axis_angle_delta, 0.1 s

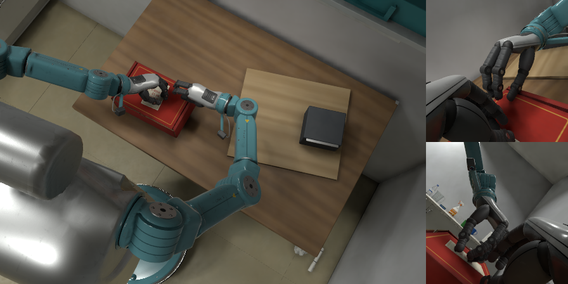R 458 -77 105, 5 74 -67, 4 67 75, 20, tips 15 30 124, 22 65 125, 4 65 125. L 424 -23 96, -2 -38 -93, -86 48 -18, 10, tips 18 -33 125, 21 -58 126, 4 -57 125. Base. Camera 34 -368 1328, 25 11 -96, 38 -92 0

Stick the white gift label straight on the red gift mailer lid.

right position: 0.0 0.0 -0.2; rotation: -0.72 0.68 -0.11 0.1; gripper: 2.6; thumb: 0.0 -0.6 0.0; index: 0.0 0.0 0.0; middle: 0.0 0.0 0.0
left position: 0.7 1.8 -0.5; rotation: 0.57 -0.39 0.73 0.3; gripper: 1.0; thumb: -0.2 0.0 0.0; index: 0.0 0.0 0.0; middle: 0.0 -0.1 0.1
base: 0.0 0.0 0.0
